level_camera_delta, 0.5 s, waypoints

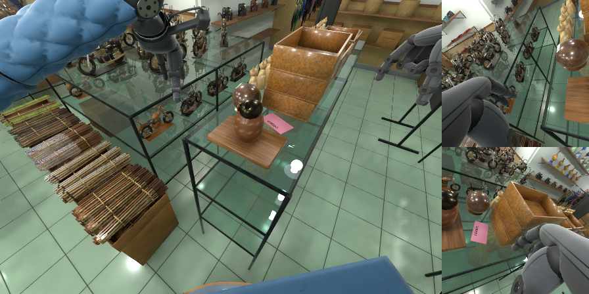R 381 178 358, -2 100 1, -9 -1 100, 60, tips 17 -8 123, 28 94 125, 6 44 75, -13 40 67. L -111 218 432, 2 100 -1, 15 -1 -99, 96, tips 17 13 122, 29 -106 123, 6 -107 125, -18 -107 121. Camera 1562, 0 72 70, 100 0 0

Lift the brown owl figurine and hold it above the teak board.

R502593492505539513469t500525500i498479490m500500497r500500498 L528511516500510488500
